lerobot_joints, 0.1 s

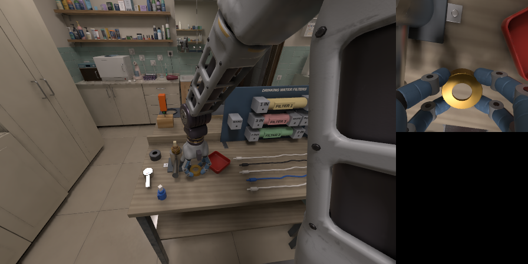R joints -22 15 127 0 38 101, 685 155 62, 0 1 -100, 18 -98 0, 26, tips 20 -20 145, 18 22 145, -18 21 146, -18 -22 146. Torso joints 343. Camera 322 181 493, 82 -8 -56, -10 -100 0
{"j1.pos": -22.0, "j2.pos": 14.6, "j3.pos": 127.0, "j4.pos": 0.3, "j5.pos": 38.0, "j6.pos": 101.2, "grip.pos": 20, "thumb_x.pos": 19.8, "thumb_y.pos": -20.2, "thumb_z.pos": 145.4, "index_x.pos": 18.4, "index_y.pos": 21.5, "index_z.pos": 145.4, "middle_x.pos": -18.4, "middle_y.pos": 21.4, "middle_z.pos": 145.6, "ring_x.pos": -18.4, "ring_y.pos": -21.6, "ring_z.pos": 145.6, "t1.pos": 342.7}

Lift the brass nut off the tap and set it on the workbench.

{"j1.pos": -21.3, "j2.pos": 16.2, "j3.pos": 130.6, "j4.pos": 0.3, "j5.pos": 32.9, "j6.pos": 108.5, "grip.pos": 9, "thumb_x.pos": 17.8, "thumb_y.pos": 8.8, "thumb_z.pos": 130.4, "index_x.pos": 20.4, "index_y.pos": -21.5, "index_z.pos": 121.4, "middle_x.pos": -16.4, "middle_y.pos": -20.6, "middle_z.pos": 120.6, "ring_x.pos": -16.4, "ring_y.pos": 20.4, "ring_z.pos": 120.6, "t1.pos": 342.7}
